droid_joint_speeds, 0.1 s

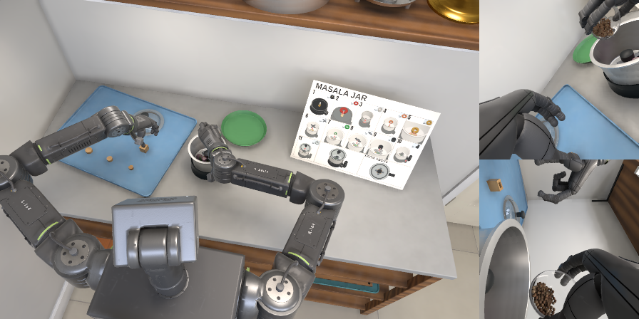R joints 78 25 -93 106 1 -55 41, 595 44 155, 80 -8 -60, 38 83 40, 51, tips 12 7 104, 20 72 105, 5 69 105, -8 35 47, -18 35 43. L joints 89 66 -90 109 72 -56 30, 544 254 140, 0 0 -100, -94 33 1, 44, tips 13 -11 105, 20 -68 105, 5 -68 105, -8 -34 55, -18 -33 50. Torso joints 665. Base. Camera -95 -127 1082, 55 6 -83, 18 -98 5

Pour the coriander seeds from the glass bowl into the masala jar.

[-0.17, -0.07, -0.21, 0.03, -1.00, -0.27, 0.01, 0.55, 0.000, 0.000, 0.000, 0.000, 0.000, 0.000, 0.000, 0.000, 0.000, 0.000, 0.000, 0.000, 0.000, 0.000, 0.000, 0.01, 0.00, 0.00, 0.00, 0.01, -0.01, 0.00, 0.45, 0.000, 0.000, 0.000, 0.000, 0.000, 0.000, 0.000, 0.000, 0.000, 0.000, 0.000, 0.000, 0.000, 0.000, 0.000, -0.005, 0.000, 0.000, 0.00]
